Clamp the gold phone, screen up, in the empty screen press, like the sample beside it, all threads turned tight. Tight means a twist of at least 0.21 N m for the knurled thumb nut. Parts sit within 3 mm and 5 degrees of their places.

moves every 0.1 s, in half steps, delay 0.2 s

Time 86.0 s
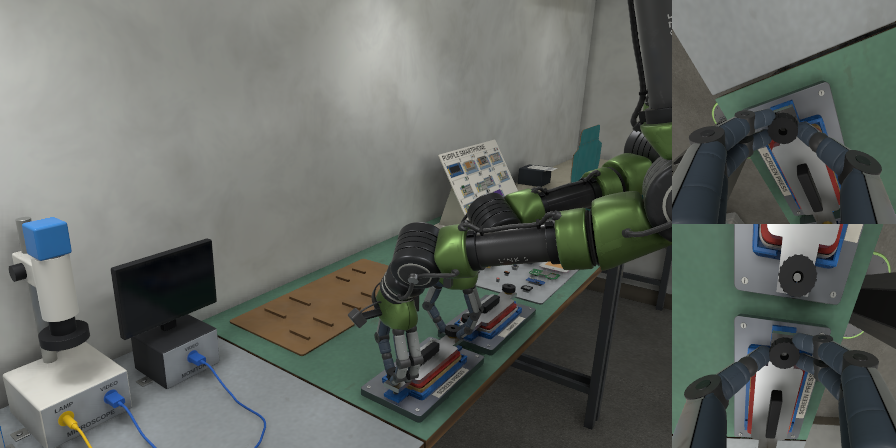C517 R557630485504600498590496456021t500479645i512517646m488518647e652547495 L526630447502600495460505591020t500520646i512483646m488482646e604542398

R503498499503646499500i500494498 L503498497501646498500
R503498499503646499500t500510497i500495498m500491497 L503498497498648499500
R503498499501644498500t500509498i500496499m500492498 L503498497497648501500
R503498499501644498500t500510497i500495498m500491497 L503498497497646501500
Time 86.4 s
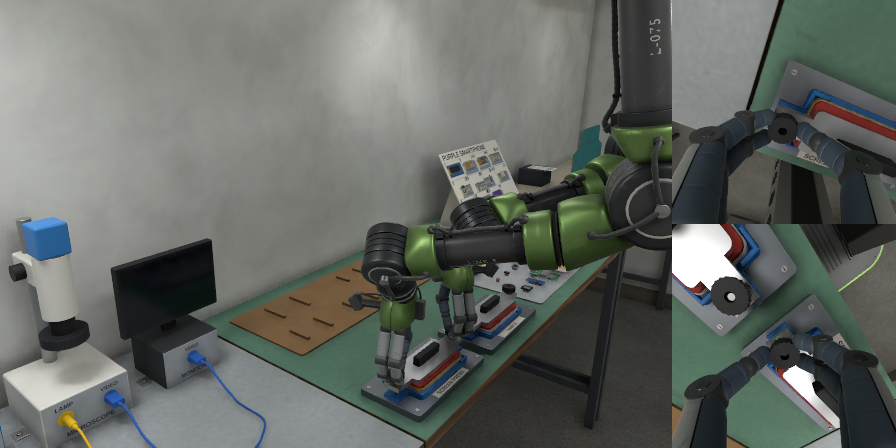C517 R558630485501600496518496402020t500480645i512517646m488518647e641546492 L526630447497600495549506587020t500520646i512483646m488482646e596545403

R503498499501644498500t500509498i500495499m500492498 L503498497497646501500
R503500499501646498500t500510497i500494498m500491497 L502498496497646501500
R503498499501646498500t500511496i500493498m500490497 L502498496499646502500
R503498499498646499500 L500498496499646502500
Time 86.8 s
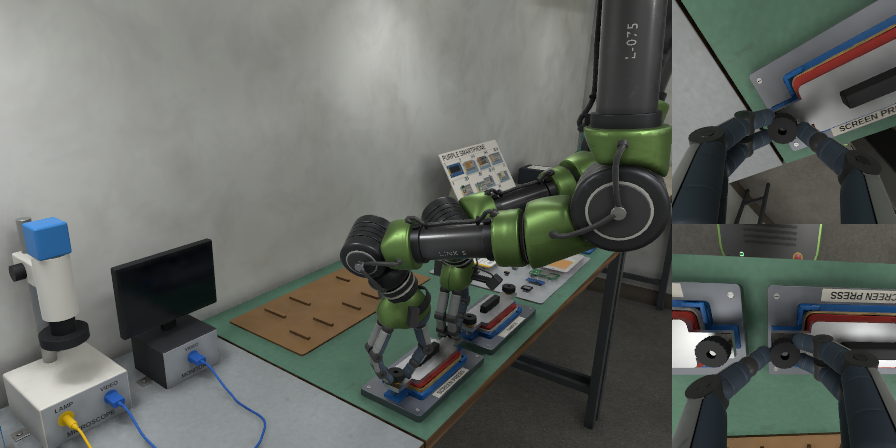C517 R558630485497600497438496422021t500480645i512517646m488518647e629544490 L527630447492600499598508519020t500519646i512483646m488481646e587546406

R503498499498644499500 L500498496499646502500
R503500499498644499500m500489496 L499498497497646501500
R501498498499644497500t500509497i500494498m500490497 L499498497498646499500
R501498498499646497500t500508497i500495498m500491497 L498498499496646498500
